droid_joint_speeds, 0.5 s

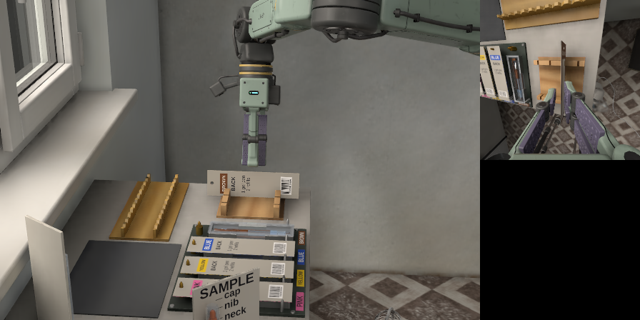R joints -48 106 105 110 85 88 -71, 677 37 82, -7 30 -95, 20 -93 -31, 14. Torso joints 575. Base. Camera 314 1298 633, 27 -88 -39, -96 -30 0

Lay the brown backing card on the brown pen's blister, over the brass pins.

[-0.19, -0.08, -0.08, 0.06, 0.02, -0.14, 0.10, 0.88, 0.001, 0.000, 0.000, 0.000]
